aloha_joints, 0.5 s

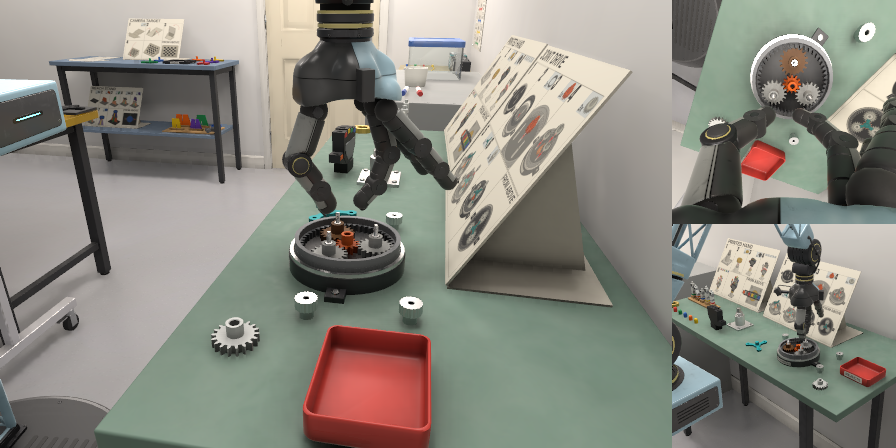R joints 3 28 7 115 -6 36 -17, 647 15 113, 1 1 -100, 91 42 2, 22, tips 0 -24 176, 30 124 157, 0 22 178, -30 125 157. Torso joints 472. Camera 681 -533 313, -7 91 -40, 100 8 1
[0.046, 0.495, 0.116, 2.009, -0.096, 0.628, -0.300, 0.15, 0.000, -0.024, 0.176, 0.030, 0.124, 0.157, 0.000, 0.022, 0.178, -0.030, 0.125, 0.157, 0.472]

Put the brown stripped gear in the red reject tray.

[-0.058, 0.511, 0.114, 2.024, -0.104, 0.598, -0.192, 0.18, 0.000, -0.026, 0.176, 0.030, 0.125, 0.156, 0.000, 0.025, 0.178, -0.030, 0.125, 0.157, 0.472]
